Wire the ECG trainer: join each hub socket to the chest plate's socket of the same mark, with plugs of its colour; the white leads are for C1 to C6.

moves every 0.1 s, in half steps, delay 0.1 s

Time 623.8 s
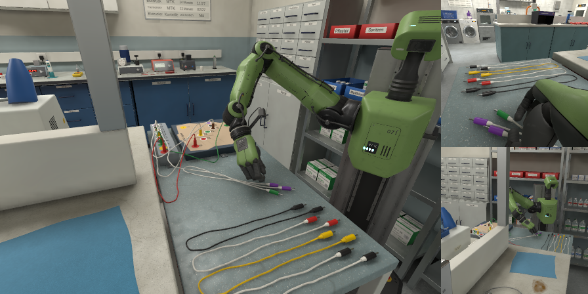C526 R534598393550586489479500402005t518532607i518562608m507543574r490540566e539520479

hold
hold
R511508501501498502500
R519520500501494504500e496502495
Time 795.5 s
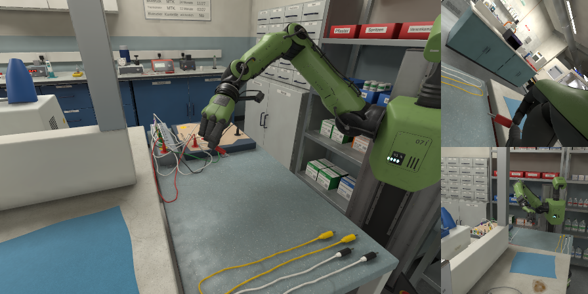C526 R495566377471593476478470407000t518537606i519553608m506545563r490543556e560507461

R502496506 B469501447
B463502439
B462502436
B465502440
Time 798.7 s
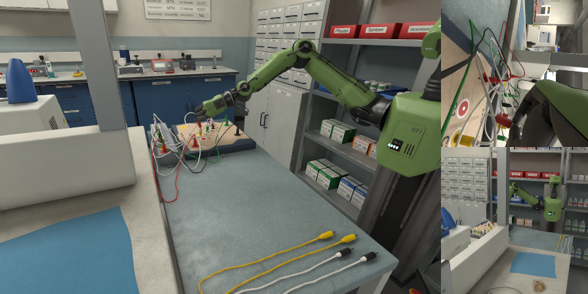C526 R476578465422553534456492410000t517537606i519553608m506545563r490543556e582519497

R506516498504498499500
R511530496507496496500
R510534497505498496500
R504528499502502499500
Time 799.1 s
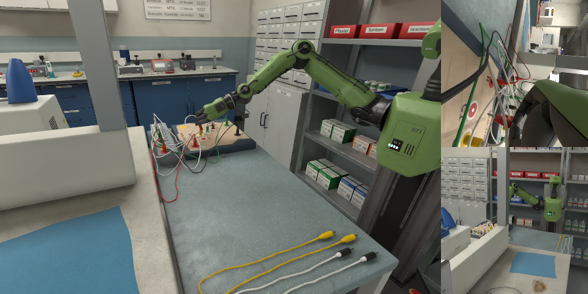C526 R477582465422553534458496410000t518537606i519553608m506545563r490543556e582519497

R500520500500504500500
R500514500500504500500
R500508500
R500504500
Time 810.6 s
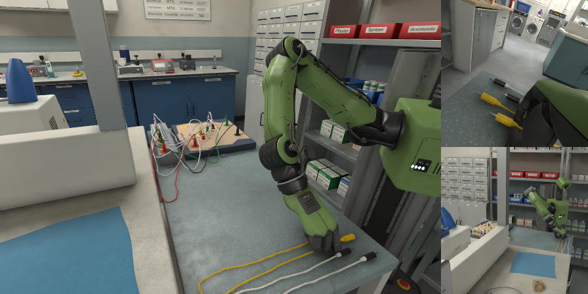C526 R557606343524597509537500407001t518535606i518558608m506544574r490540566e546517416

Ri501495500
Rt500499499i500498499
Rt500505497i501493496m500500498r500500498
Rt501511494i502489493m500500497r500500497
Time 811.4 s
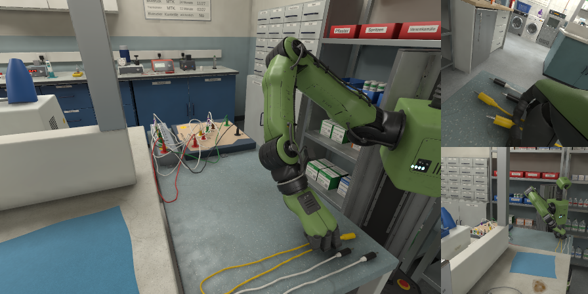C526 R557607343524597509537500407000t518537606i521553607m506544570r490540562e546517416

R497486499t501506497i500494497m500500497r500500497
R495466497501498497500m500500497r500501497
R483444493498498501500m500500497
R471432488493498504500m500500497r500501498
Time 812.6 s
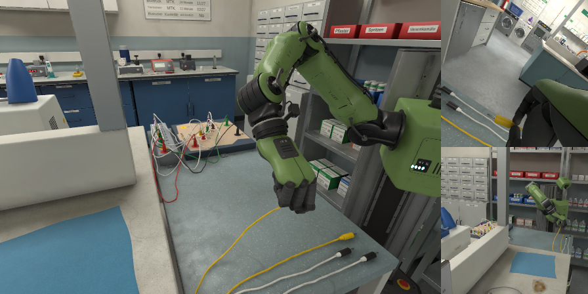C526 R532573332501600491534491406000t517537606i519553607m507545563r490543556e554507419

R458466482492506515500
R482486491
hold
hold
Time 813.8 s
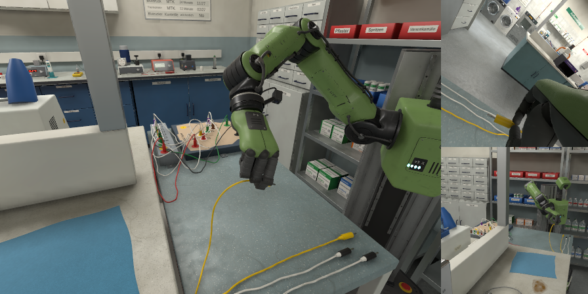C526 R515565341487598487522489403000t517537606i519553607m507545563r490543556e556506427

B500500427
B500500425
B500500427
B500500433
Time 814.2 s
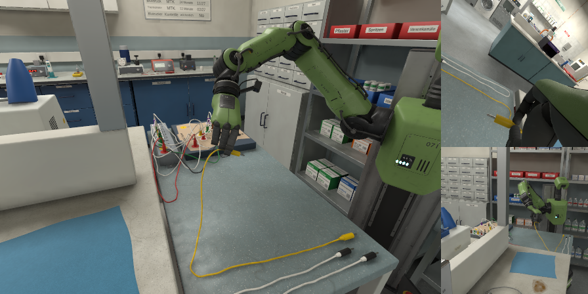C526 R502566374485598489501489401000t517537606i519553607m507545563r490543556e560506449

B500500443
B500500454
B499500468
B499500483
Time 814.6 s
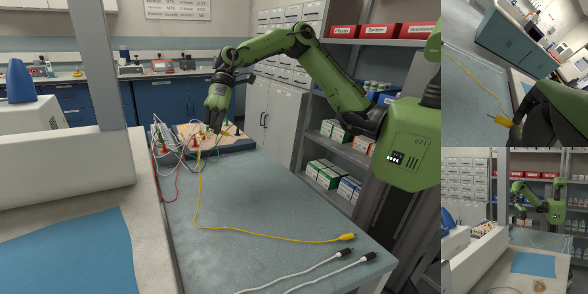C526 R498565402483598492484489402000t517537606i519553607m507545563r490543556e568506466

R501500497
R501500496
hold
hold
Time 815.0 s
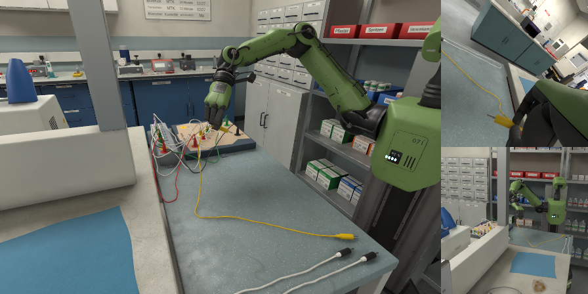C526 R498566407483598493481489402000t517537606i519553607m507545563r490543556e570506469

hold
R471496514497500511500
R442494529495502523500
R426496539493504532500
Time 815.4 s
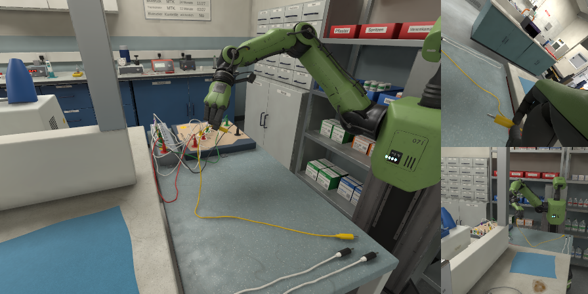C526 R496565407480598492481488402000t517537606i519553607m507545563r490543556e569507469

R423496542495506535500
R424494539499508536500
R430496536501510535500
R435498532503512535500t501507497i501493497
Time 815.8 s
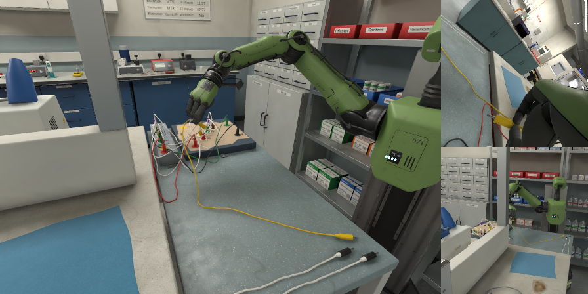C526 R479564416457590490481481404000t517537606i519553607m507545563r490543556e566512474

R438500531507512534500i501494497
R442502527509514533500
R444502527511516532500
R447504526512516530500t501508496i501493496
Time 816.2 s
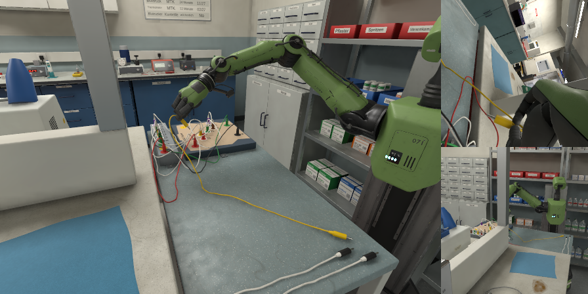C526 R465563423436577498478479405000t517537606i519553608m507545563r490543556e564515476

R448506527514518529500i501494497
R447508526515520527500
R447514526519520525500
R449522525521520525500
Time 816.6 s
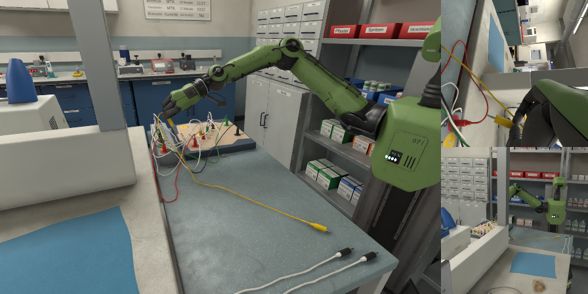C526 R454564430423562514469483406000t517537606i519553608m507545563r490543556e562517473

R454532521520520523500
R467542515516518516500t501509496i501492496
R482546508511512509500t501507496i501493496
R493530504506506504500
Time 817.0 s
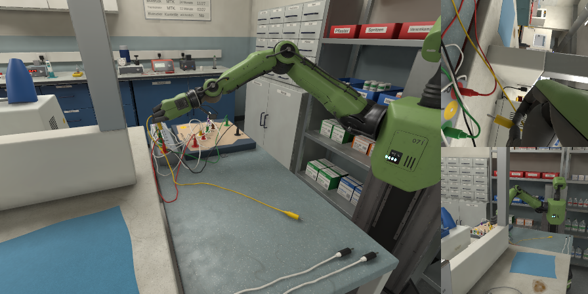C526 R444570435418546533459490410000t517537607i519553608m507545563r490543556e556521466

hold
R502500499501500502500
hold
R499500498500500500500
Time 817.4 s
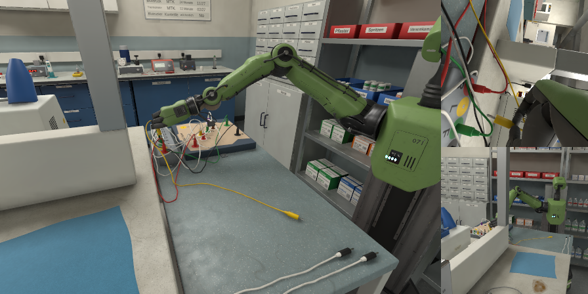C526 R443574436418543537456492411000t517537606i519553608m507545563r490543556e554522465

hold
R502502499
R504518501494506502500
R504532501490512503500
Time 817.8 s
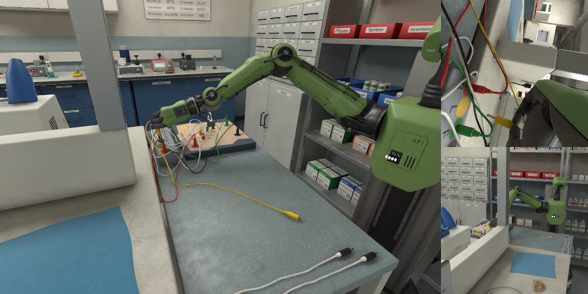C526 R443574436418543537456492411000t517537606i519553608m507545563r490543556e554522465

R503536501492510502500
R500530500498506501500
R500520500500504500500
R500514500
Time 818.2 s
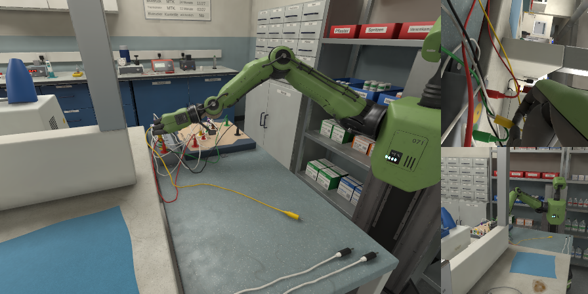C526 R444580436420544540450487414000t517537606i519553608m507545563r490543556e553524463

R500508500500502500500
R500504500
R500506500
R500508500
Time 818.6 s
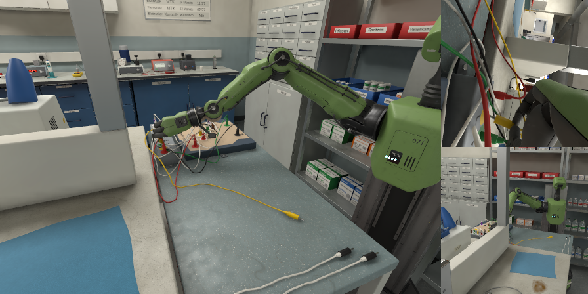C526 R444582436420544541449487415000t517537606i519552608m507545563r490543556e552525462

R500508500500502500500
R500506500
R502506499
hold
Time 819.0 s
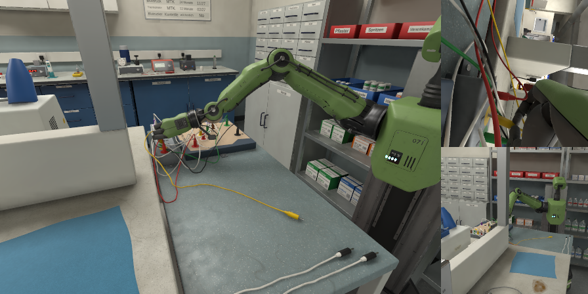C526 R444584436420544542448487415000t517537606i519553608m507545563r490543556e551526462

R501504497t502509496i502492496
R505504496t502510495i502491495
R509504495500498500500t502512494i501489493
R513506494t502513493i500488492
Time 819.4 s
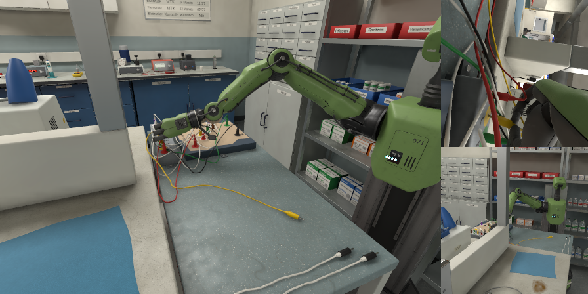C526 R444584436420543542448487415000t517537606i521553608m507545563r490543556e551526462

R514506491t503514492i502487491
R516506491499498498500t503515491
Ri502486491
hold
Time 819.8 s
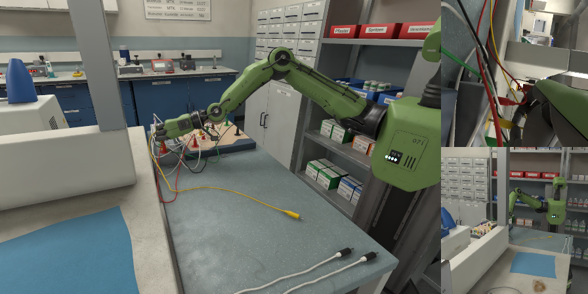C526 R446584434420544541449487415000t516537607i519553608m507545563r490543556e552525463

R504502499502498499500
hold
hold
hold
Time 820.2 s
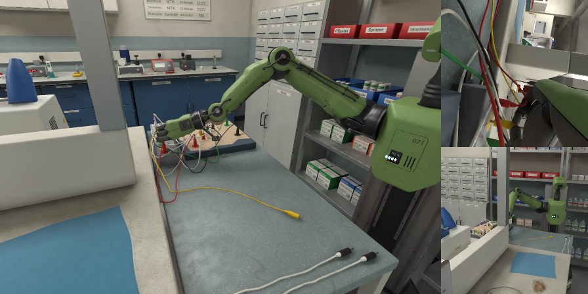C526 R447585434420544540450487414000t516537607i519553608m507545563r490543556e552524463

hold
hold
hold
hold
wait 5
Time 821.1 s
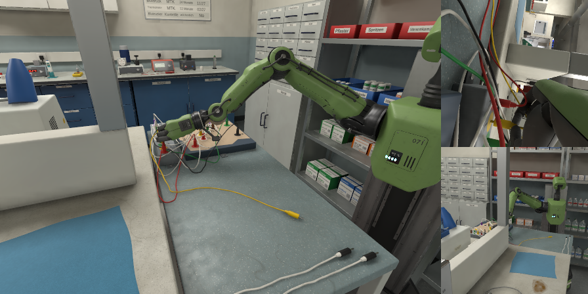C526 R447585434420544540450487414000t516537607i519553608m507545563r490543556e552524463

hold
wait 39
R500506500500502500500
R502512499
R502516499500502500500
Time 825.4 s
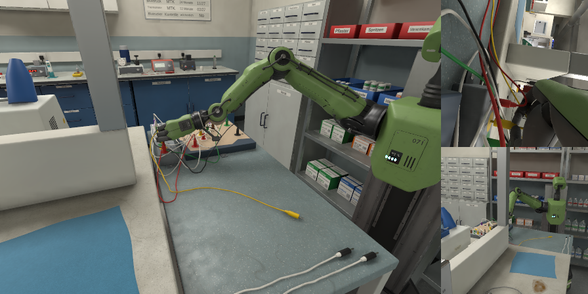C526 R447585434420543541450487415000t516537607i519553608m507545563r490543556e552525463

R500520500
R500524500499502498500
R500526500
R502520499
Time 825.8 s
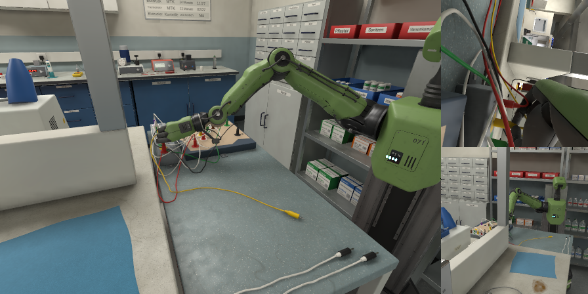C526 R447586434420543542448486416000t515538607i519553608m507545563r490543556e551525462

R502520499
hold
hold
R502510499t504513492i503488491m500500501r500500501
R504500499501496497500t503506496i501496496m500499505r500499504
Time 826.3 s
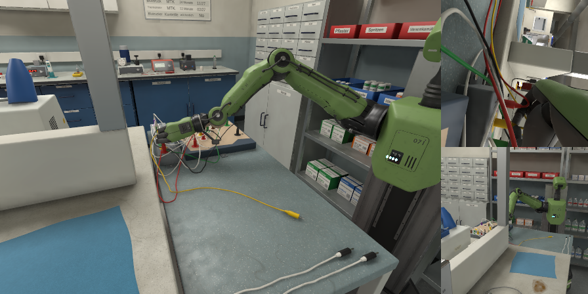C526 R447586434420543542448486416000t515538607i519553608m507545563r490543556e551526461

R504498499t503497499i500505499m500498506r500499507
R506494498t502494500i499508500m500499506r500500507
R515476493496496501500t502494500i499509500r500499506
R523458488492494501500i499505501m500500502
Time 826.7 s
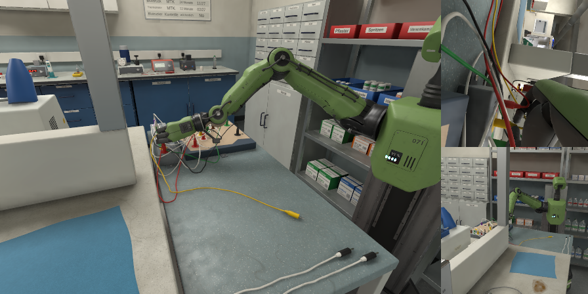C526 R448586434420543541449487415002t517534606i518559608m507543569r490542563e552525463

R535452484483490493500t500499500i500501500m500500505
R544458479475486487500r500499501
R549466478469484483500
R551474477469484483500
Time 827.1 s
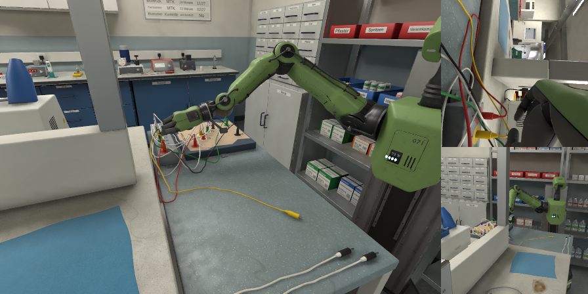C526 R455577430420553527456477413006t518532606i518562608m507543574r490540566e558521471

R553480476469484483500
R553484476469484483500
R552488479470482480500
R548492480472480480500
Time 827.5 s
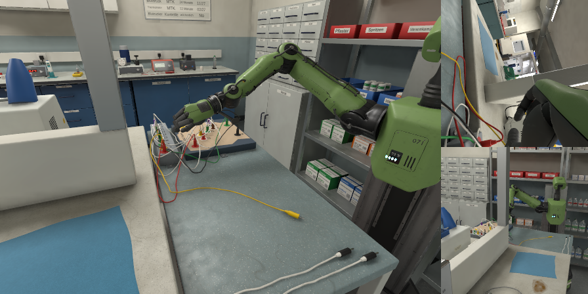C526 R467574424425566505462463415006t518532606i518562608m507543575r490540566e564522483

R538494481476480478500
R532496483481478475500
R529494484486478471500
R533494485491480467500
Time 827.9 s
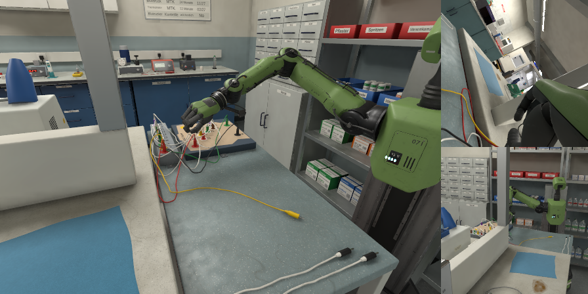C526 R475573419439577483468456416006t518532606i518562608m507543575r490540566e567526490

R537496484493484466500
R542496480493486465500
R549496476494488462500
R555494474494490462500
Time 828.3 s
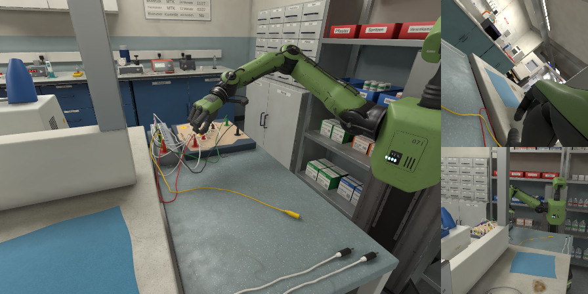C526 R484573415462588472467459415006t518532606i518562608m507543575r490540566e568523488

R562496471494492462500
R568498469494494462500
R573498466496496461500
R578498462498496463500
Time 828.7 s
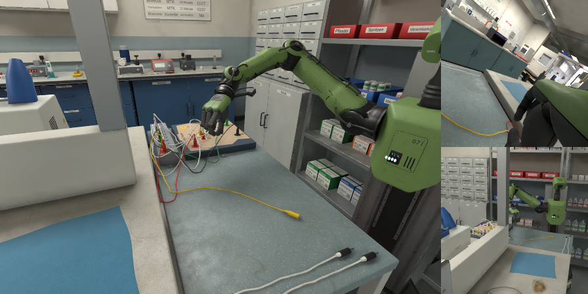C526 R496572409486594467461465415006t518532606i518562608m507543575r490540566e569519486

R586498459498500463500
R591500458498502463500
R590500460500504466500
R579502466501506470500
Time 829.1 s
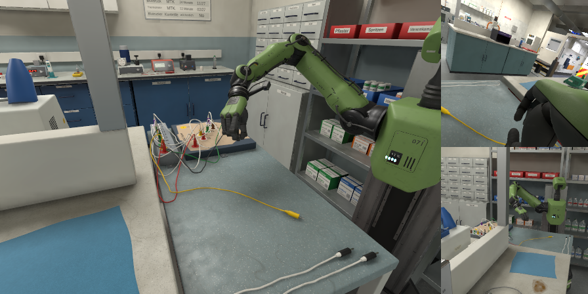C526 R518572400515593466452477415006t518532606i518562608m507543575r490540566e572514484

R548500480501504483500
R519500494
R502500499499500498500
hold
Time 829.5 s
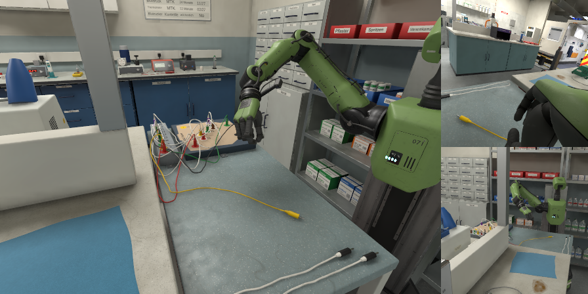C526 R527572396523591466448482416006t518532606i518562608m507543575r490540566e574511483

hold
B500500501
B500500510
B500500527
B500500546
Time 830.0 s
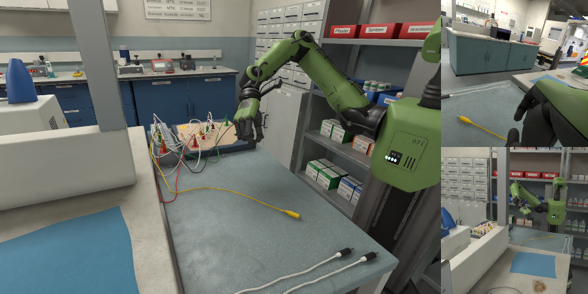C526 R527572395524591466448482416006t518532606i518562608m507543575r490540566e574511482

B500500558
R501500497 B500500561
B500500555
B500500541
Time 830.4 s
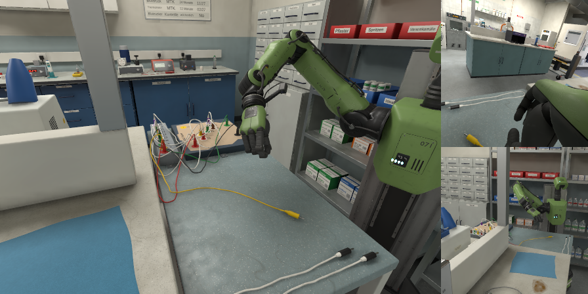C526 R531572374529591470462482409006t518532606i518562608m507543575r490540566e564511468

B500500523
hold
R499500503
R498500501
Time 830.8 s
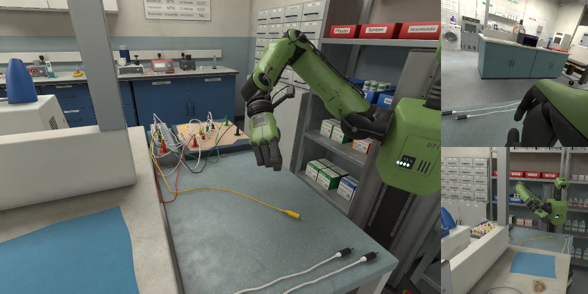C526 R535572364531591473470483406006t518532606i518562608m507543575r490540566e560511460

hold
hold
R502506499501500497500
R513534500502504487500
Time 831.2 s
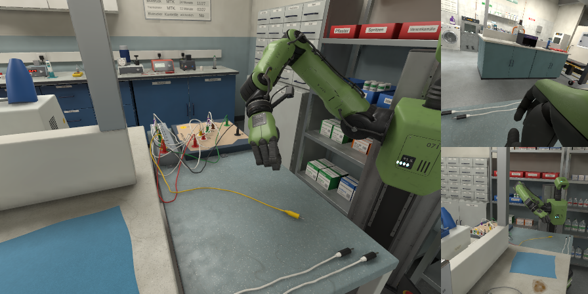C526 R535572364531591473469482407006t518532606i518562608m507543575r490540566e560511460

R521566501503508472500
R524586503505514465500
R520590502506516467500
R515584501507516477500e469540495
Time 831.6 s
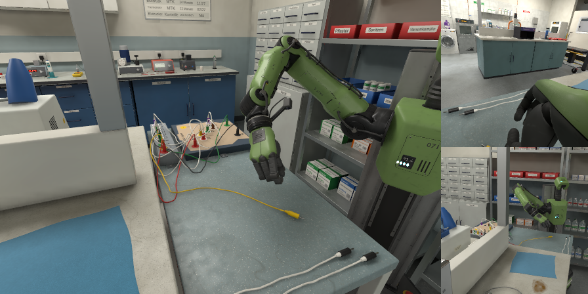C526 R539583365544585472462490408006t518532606i518562608m507543575r490540566e555517460

R509568501506514485500
R504538501
R502516499502504499500
hold
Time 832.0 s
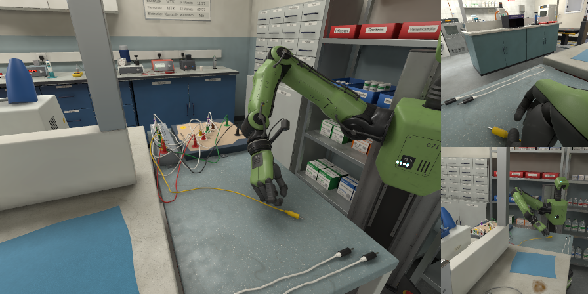C526 R541597365552580471452499412006t518532606i518562608m507543575r490540566e550524460

hold
R508514493504502507500
R517528488509504514500
R519534487510504518500
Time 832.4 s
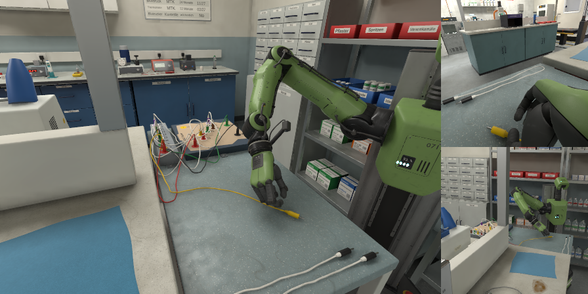C526 R542599365550582471451499413006t518532606i518562608m507543575r490540566e551523458

R512530492509504516500
R507526496506506511500
R503520497504506507500
hold
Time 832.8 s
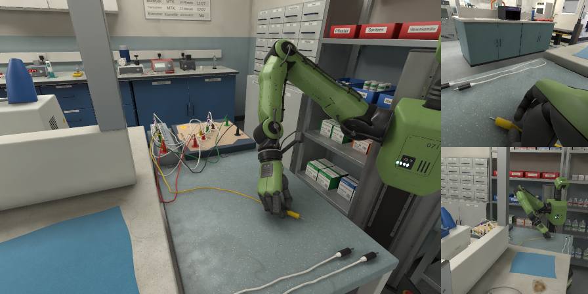C526 R544605363540588475448499414006t518532606i518562608m507543575r490540566e551519452

hold
R500502500
hold
Rt500504501i500496501
Ri500495500
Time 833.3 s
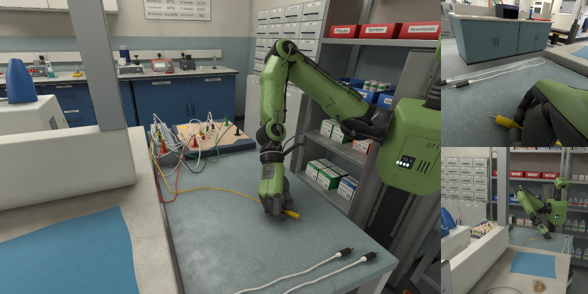C526 R544606363538589476447500415005t518532606i518562608m507543575r490540566e551518450

Ri500495500
Rt499502500i500495500
Rt499502500i500495500
Rt499499500i500499500
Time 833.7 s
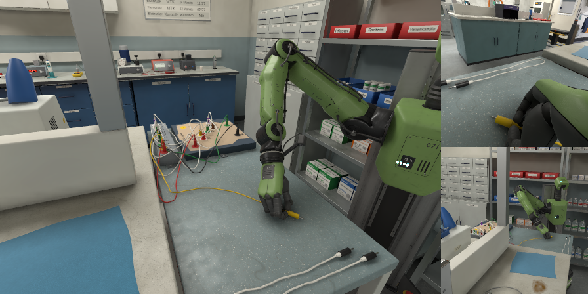C526 R544606363538589476447500415000t518535606i518557608m507543575r490540566e551518450

Rt500503497i501496497m500500498r500500499
Rt501509494i502491494m500500497r500500497
Rt501513493i503488492m500500497
Rm500500497r500500497
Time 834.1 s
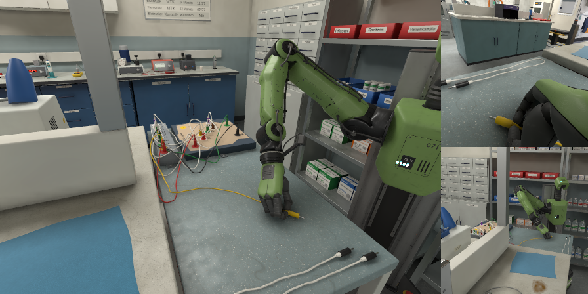C526 R544606363538589476447500415000t518536606i519555607m507544573r490540565e551518450

R500498500t500509496i501492496m500500497r500500497
R494484502499494496500t500504498i501495498m500500497r500500497
R487464504496488493500m500500497r500500497
R470450512492482496500t501505498m500500497r500501497
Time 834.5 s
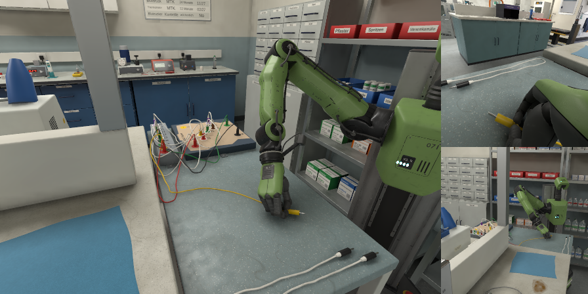C526 R544605363540589476448500414000t517537605i519553607m507544569r490540561e551519451

R452442520488476502500m500500497
R433440526487474511500
R419442530486476515500m500500497r500501498
R414444534486482521500
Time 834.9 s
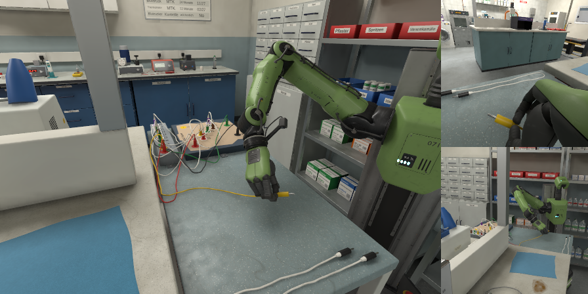C526 R535594367542587476463493408000t517537606i519553607m507544565r490541558e551521458

R412448535485486526500t501506497i501494497m500501498
R413450537487492530500i501494498r499501499
R413456537489494531500
R411460535490498533500i501494497
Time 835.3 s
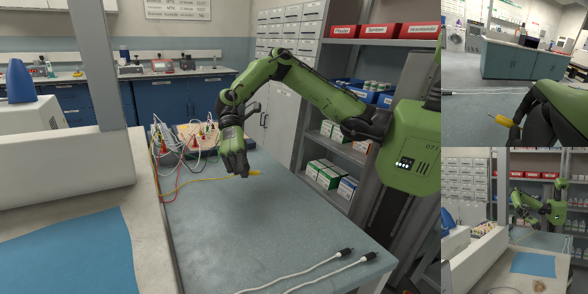C526 R516583374529591471475477406000t517537606i519553607m507544563r490542556e551525462

R411462535492502534500
R412460535495504537500
R416462534497504537500
R418464533500508538500
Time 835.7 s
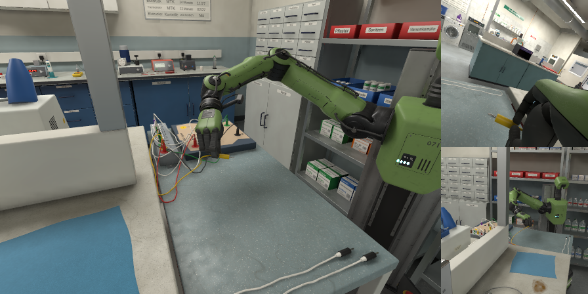C526 R496574382506594465483467407000t518536606i519553608m507545563r489543556e551525464

R420466532502510537500
R425470529503510535500
R435472526504510530500t501507497i502493496
R459480516504506520500i501494497
